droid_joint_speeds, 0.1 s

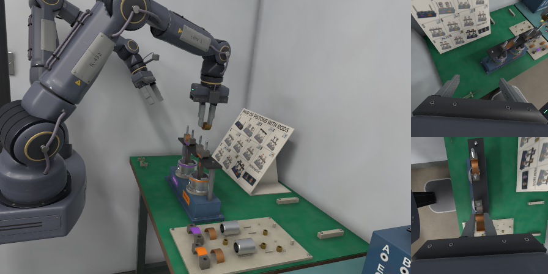R joints -29 40 -13 71 -5 74 113, 532 -49 282, 1 11 -99, 100 -4 0, 19. L joints 9 0 -7 110 13 43 -63, 451 285 297, 47 -33 -82, -57 -82 0, 92. Torso joints 551. Base. Camera 152 -910 484, 39 88 -25, 92 -38 10

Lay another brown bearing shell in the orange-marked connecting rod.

[0.00, 0.02, 0.00, 0.10, 0.01, -0.13, 0.00, 1.00, 0.00, 0.00, 0.00, 0.00, 0.00, 0.00, 0.00, 0.17, 0.000, 0.000, 0.000, 0.00]
